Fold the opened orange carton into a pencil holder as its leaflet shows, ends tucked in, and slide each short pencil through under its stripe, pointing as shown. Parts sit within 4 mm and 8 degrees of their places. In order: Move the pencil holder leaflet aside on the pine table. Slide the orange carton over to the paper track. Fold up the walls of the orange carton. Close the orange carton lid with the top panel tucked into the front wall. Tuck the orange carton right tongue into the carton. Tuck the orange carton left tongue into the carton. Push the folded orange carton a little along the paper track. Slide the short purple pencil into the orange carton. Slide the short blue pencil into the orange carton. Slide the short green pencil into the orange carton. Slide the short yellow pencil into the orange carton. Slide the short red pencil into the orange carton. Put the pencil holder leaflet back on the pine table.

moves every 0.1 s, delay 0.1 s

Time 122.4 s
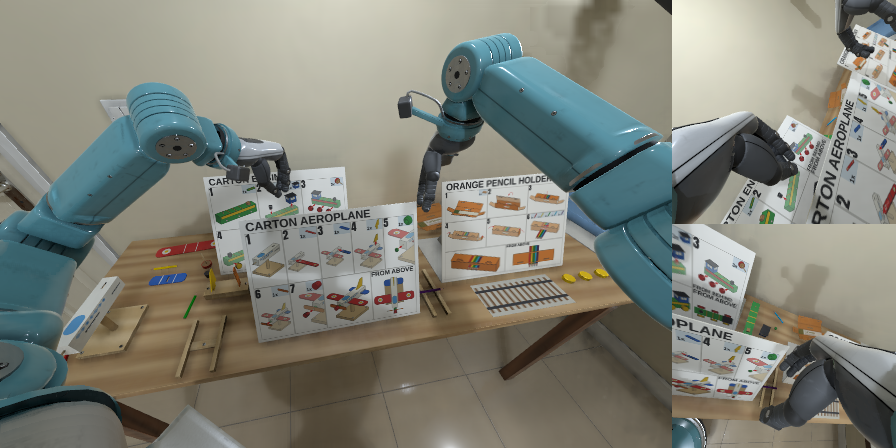C540 R544564344487591461529541586060t515509625i521584626m504584625e565530275 L470561353512597522455526415003t515462624i521444626m504444625e391559306 E525539

B504495503
B507489506
B514479511
B522469515
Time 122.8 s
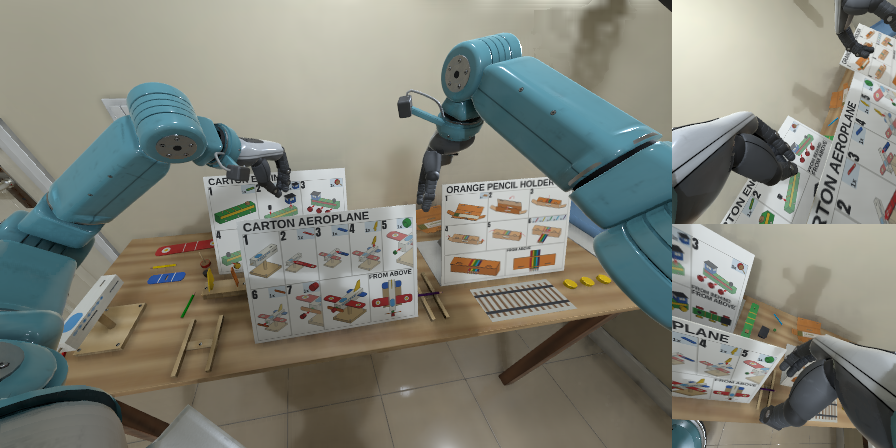C540 R544563344487591462529541587060t515509625i521584626m504584625e566530275 L470561353513597523455526415003t515462624i521444626m504444625e392559307 E525539

B528461519
B532456522
B535451525
B538448527
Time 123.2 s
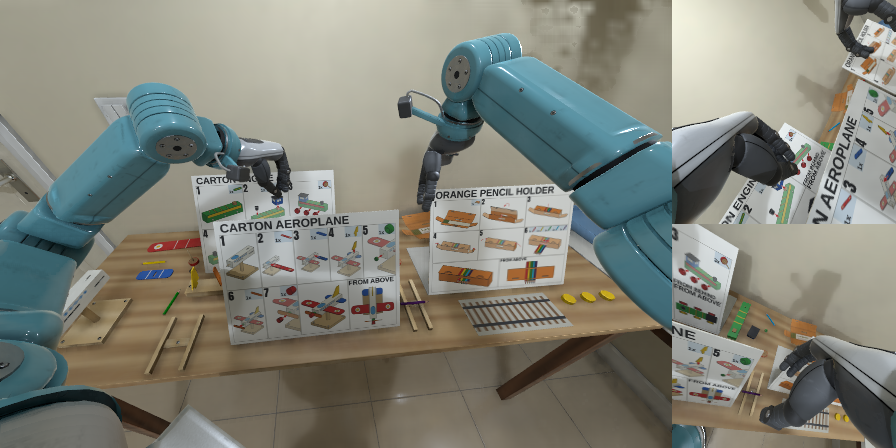C540 R544563344487591461529541587060t515509625i521584626m504584625e563530275 L470561353513597522455526415003t515462624i521444626m504444625e390559307 E525539

B539447527
B538449526
B536451525
B532455523
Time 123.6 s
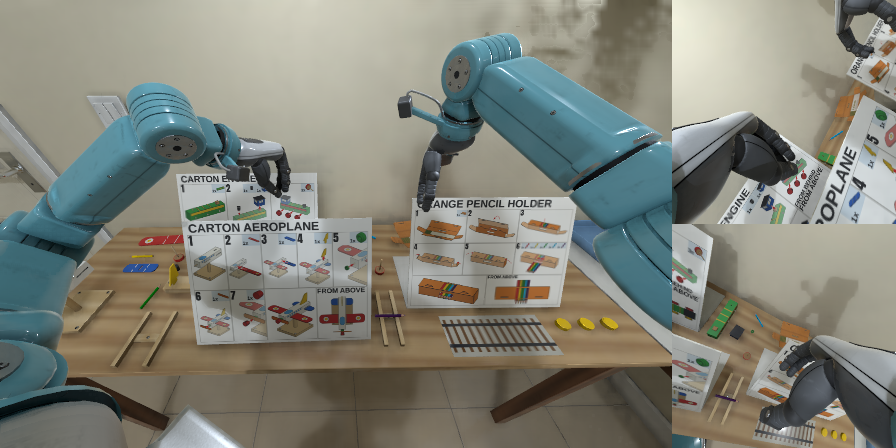C540 R544563344487591461529541587060t515509625i521584626m504584625e563530274 L470561353512597522455526415003t515462624i521444626m504444625e390559307 E525539

B528461520
B523469517
B517477512
B510486507
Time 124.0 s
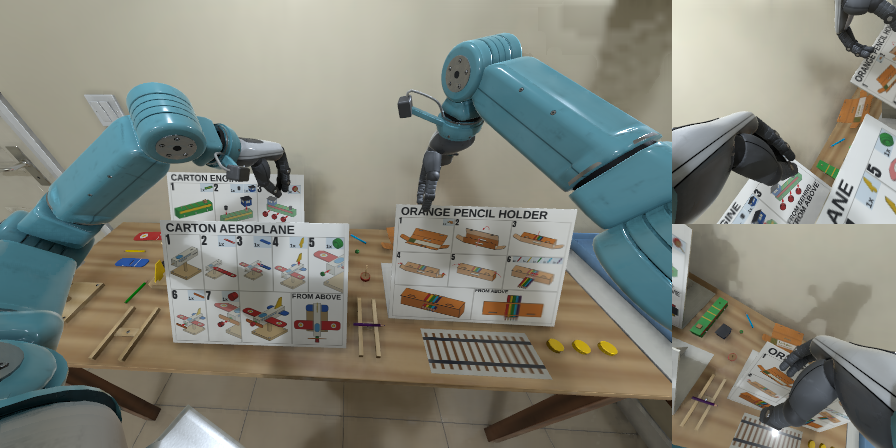C540 R544564344487591461529541587060t515509625i521584626m504584625e564530275 L470561353512597522455526415003t515462624i521444626m504444625e391559307 E525539

B504494503
B502493504
B506484507
B511473512
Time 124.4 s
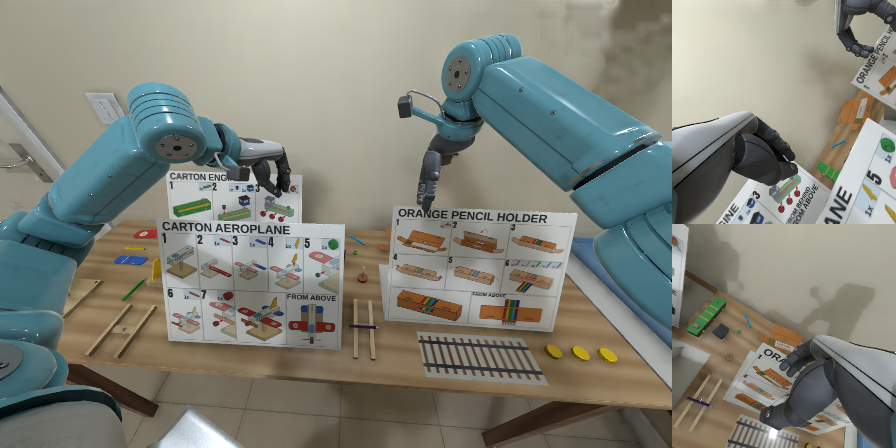C540 R544563344487591461529541587060t515509625i521584626m504584625e566530275 L470561353513597522455526415003t515462624i521444626m504444625e393559307 E525539

B516462517
B519454521
B522448524
B524443526
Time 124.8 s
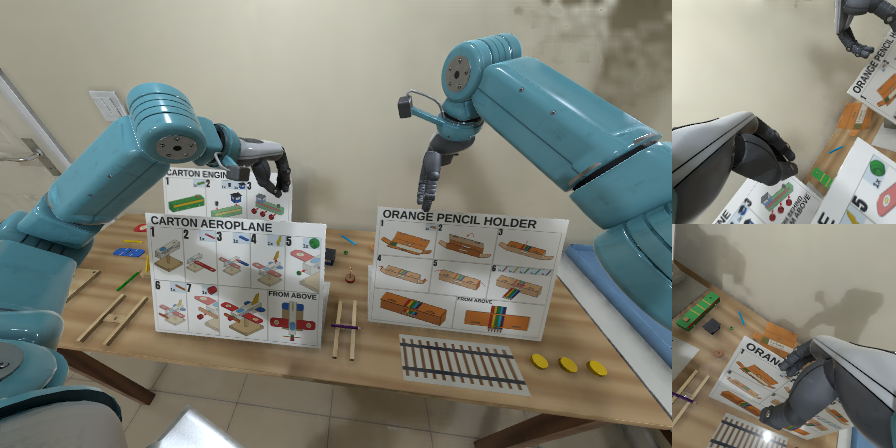C540 R544563344487591461529541587060t515509625i521584626m504584625e563530275 L470561353513597522455526415003t515462624i521444626m504444625e390559308 E525539

B526441528
B526440528
B525442527
B523446525
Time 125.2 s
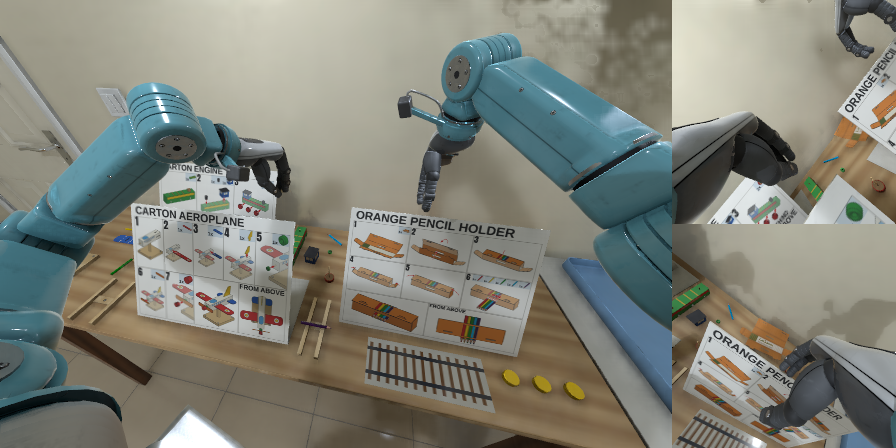C540 R544563344487591461529541587060t515509625i521584626m504584625e563530275 L470561353512597522455526415003t515462624i521444626m504444625e390559308 E525539

B520451523
B517458520
B514467515
B510477511
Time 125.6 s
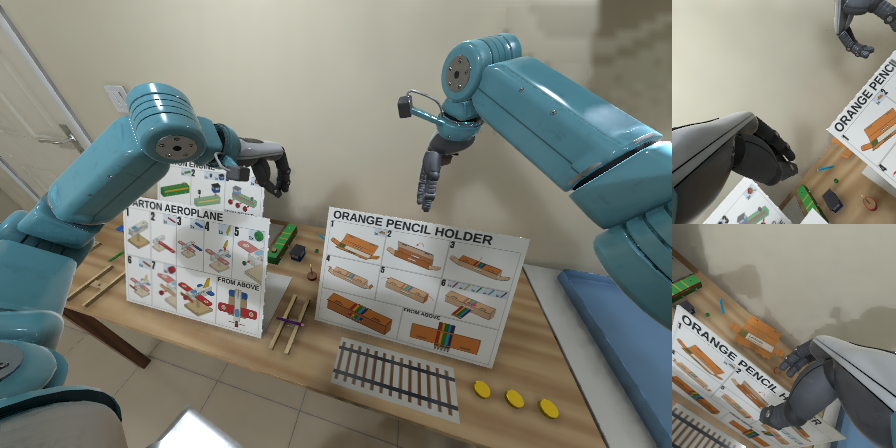C540 R544563344487591461529541587060t515509625i521584626m504584625e564530275 L470561353512597523455526415003t515462624i521444626m504444625e390559307 E525539

B505487506
hold
hold
hold
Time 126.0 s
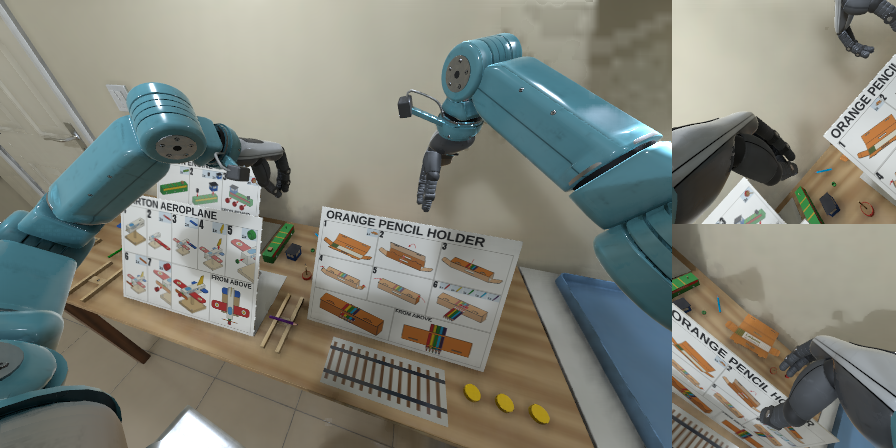C540 R544563344487591461529541587060t515509625i521584626m504584625e566530276 L470561353512597522455526415003t515462624i521444626m504444625e392559307 E525539

hold
hold
hold
hold
E493501
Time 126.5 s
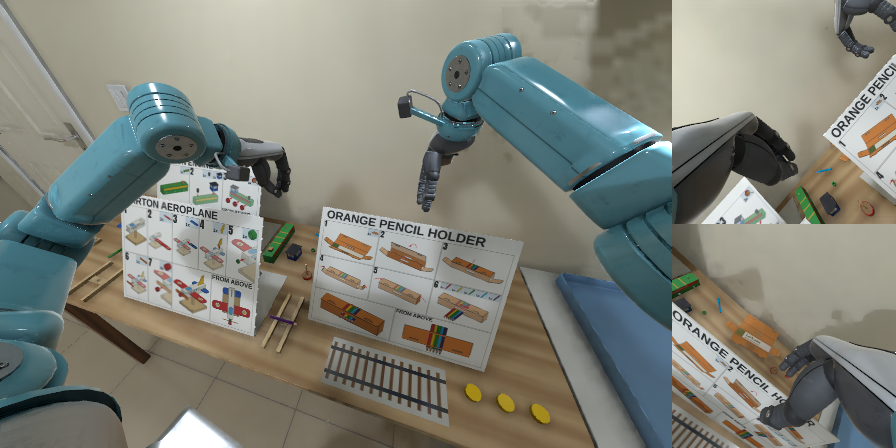C540 R544563344487591461529541587060t515509625i521584626m504584625e566530276 L470561353512597522455526415003t515462624i521444626m504444625e392559307 E525539

E471503
E443505
E423507
E424507
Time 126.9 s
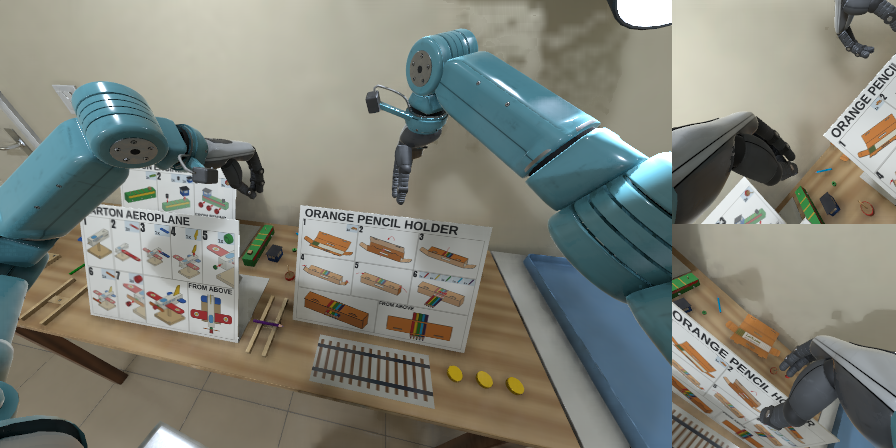C540 R527563350493591460516541590060t515509625i521584626m504584625e558530285 L452561348509597524467526409003t515462624i521444626m504444625e382559290 E516540

E446505
hold
hold
hold
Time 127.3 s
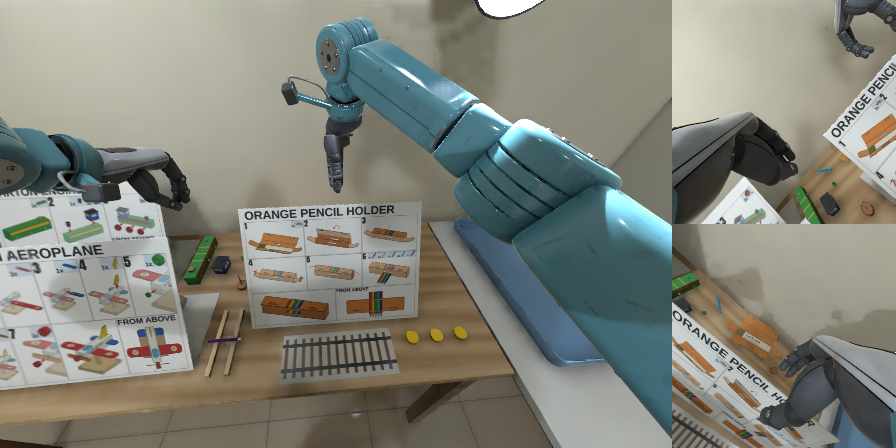C542 R499563353502591459496541591060t515509625i521584626m504584625e544530297 L427560334503597525489526404003t515462624i521444626m504444625e371558263 E503541

hold
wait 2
R496506506t500502500i500498500m500498500
R493513511500499500500t500508500i500493500m500492500
R492518511t500512500i500489500m500488500e477498494
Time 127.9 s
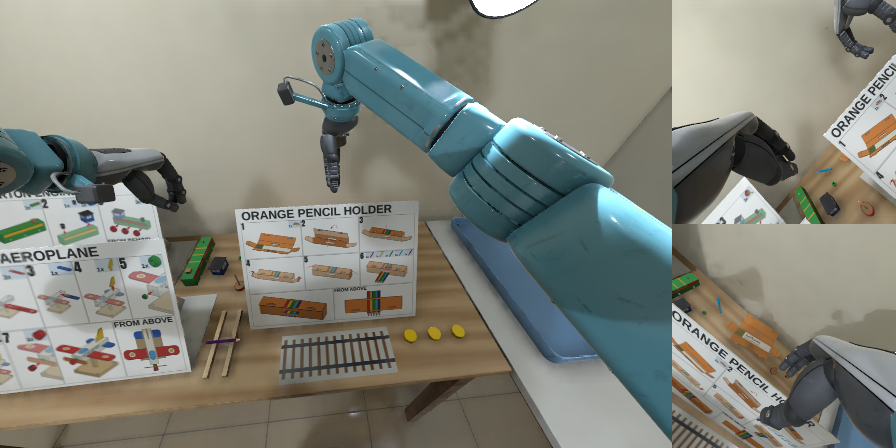C542 R498563354502591459495541591059t515510625i521584626m504584625e542529297 L426560334503597525490526404003t515462624i521444626m504444625e371558262 E503541

R494519507t500507500i500492500m500493500e487501497
R497518501501500500500t501508499i500495499e505506504
R499518495t501500500i500498500m500498500e522509508
R501518492t500501500i500498500m500499500e527508508
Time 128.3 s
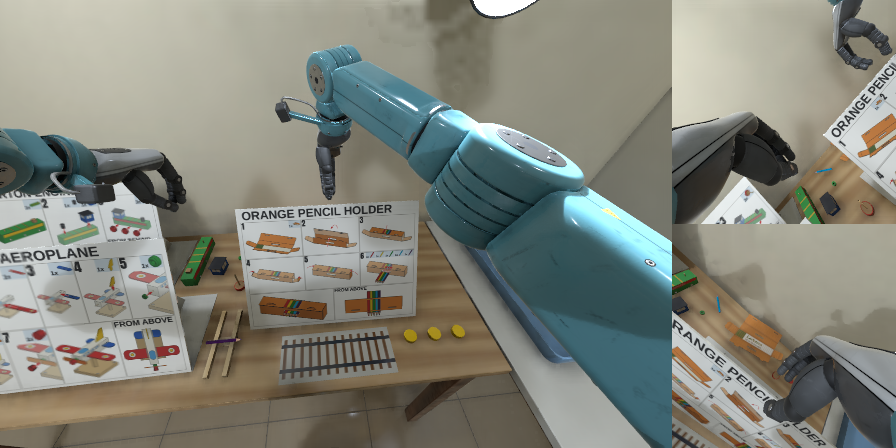C542 R495571357503591459494541591039t515520624i521574625m504575625e537530296 L426560334503597525490526404003t515462624i521444626m504444625e371558262 E503541

R502518490t501512498i500490499m500494499e524506507
R501517490t500501500i500498500m500498500e519506505
R500516491t500508499i500495499m500497500
R500510494t499495501i500504501m500501501
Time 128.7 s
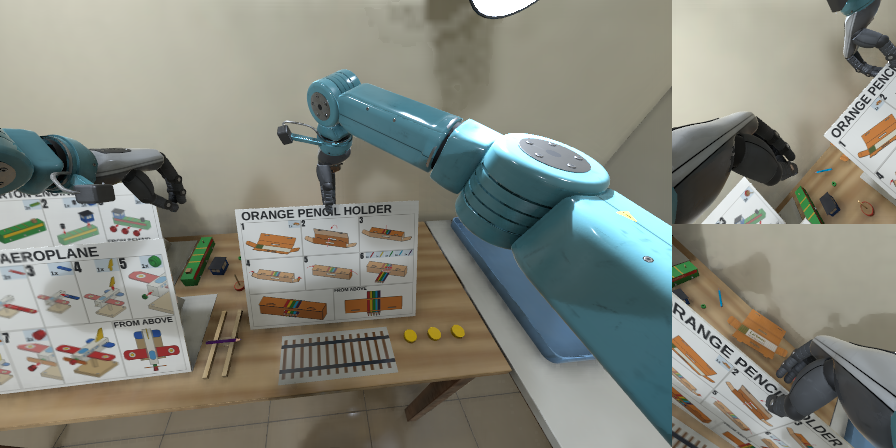C542 R496579353503591460494540591027t516527623i521568625m504571625e547533299 L426560334503597525490526404003t515462624i521444626m504444625e371558262 E503541

hold
Rm500501500
Rt500498500i500501500
hold
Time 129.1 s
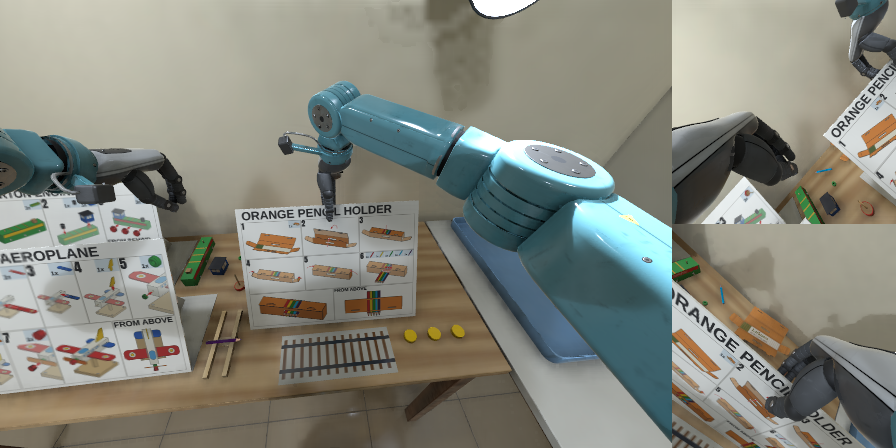C542 R496581351503591459494541591033t515523624i521571626m504571625e549535299 L426560334503597525490526404003t515462624i521444626m504444625e371558262 E503541

Rt500506500i500493500m500495500
R500500500t500505500i500494500
Rt500505500i500494500m500495500
Rt500504500i500493500m500495500
Rt500504500i500494500m500495500
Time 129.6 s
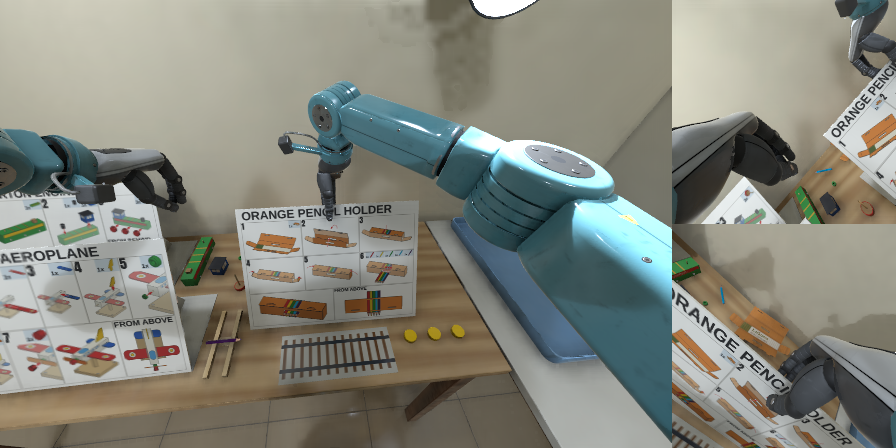C542 R495581351503591459494541591024t515527624i521565626m504567625e549535299 L426560334503597525490526404003t515462624i521444626m504444625e371558262 E503541

Rt500504500i500493500m500495500
Rt500504500i500493500m500495500
Rt500504500i500493500m500495500
Rt500504500i500493499m500495500
